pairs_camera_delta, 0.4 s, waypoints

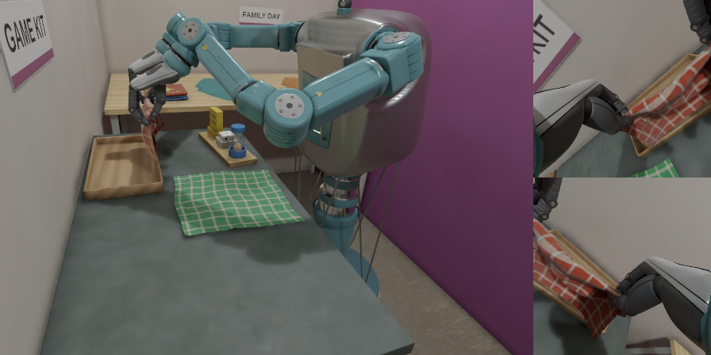R -352 -226 946, -14 89 43, -92 4 -39, 0, tips 17 36 123, 21 50 124, 5 44 124. L -283 -138 787, -15 89 43, 92 -3 38, 0, tips 17 -43 122, 22 -55 125, 4 -52 124. Base. Camera 425, 7 -88 -46

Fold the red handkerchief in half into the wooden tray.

R: position x=+0 y=+1 z=-1 rotation rx=+0.2 ry=+0.4 rz=+0.3 thumb thumb_x=+0 thumb_y=+11 thumb_z=-4 index index_x=-1 index_y=-7 index_z=-4 middle middle_x=+0 middle_y=-4 middle_z=-2 | L: position x=+1 y=+1 z=-1 rotation rx=+0.0 ry=+0.2 rz=+0.0 thumb thumb_x=+1 thumb_y=-12 thumb_z=-5 index index_x=-1 index_y=+11 index_z=-4 middle middle_x=+1 middle_y=+3 middle_z=-1 | base forward=+0 left=+2 turn_left=+0.0
